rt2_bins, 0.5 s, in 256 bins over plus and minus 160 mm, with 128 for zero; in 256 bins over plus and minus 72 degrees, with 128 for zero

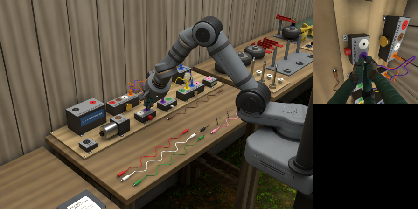R 682 134 76, 53 -18 -83, 64 73 26, 9. Base. Camera -401 1159 937, 61 -61 -50, -70 -71 1

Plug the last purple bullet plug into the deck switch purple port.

0 128 128 128 128 128 128 214 128 128 128
